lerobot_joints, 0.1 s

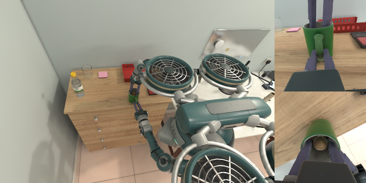R joints 62 98 -58 105 102 -86 137, 265 -398 1031, 11 15 -98, -79 62 0, 38. L joints 52 -18 -96 60 57 4 -2, 258 -334 995, 10 -98 -14, -99 -11 0, 14. Torso joints 603. Camera 416 238 1800, -17 -63 -75, -98 18 8
{"right_j1.pos": 62.4, "right_j2.pos": 97.7, "right_j3.pos": -58.1, "right_j4.pos": 105.4, "right_j5.pos": 101.9, "right_j6.pos": -85.6, "right_j7.pos": 136.8, "right_grip.pos": 47, "left_j1.pos": 51.9, "left_j2.pos": -18.0, "left_j3.pos": -96.4, "left_j4.pos": 60.3, "left_j5.pos": 57.1, "left_j6.pos": 3.7, "left_j7.pos": -2.0, "left_grip.pos": 17, "t1.pos": 602.8}

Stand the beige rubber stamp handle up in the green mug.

{"right_j1.pos": 65.4, "right_j2.pos": 95.8, "right_j3.pos": -52.1, "right_j4.pos": 102.9, "right_j5.pos": 102.8, "right_j6.pos": -94.7, "right_j7.pos": 137.8, "right_grip.pos": 47, "left_j1.pos": 51.9, "left_j2.pos": -17.9, "left_j3.pos": -96.4, "left_j4.pos": 60.5, "left_j5.pos": 57.1, "left_j6.pos": 3.7, "left_j7.pos": -1.9, "left_grip.pos": 0, "t1.pos": 602.9}
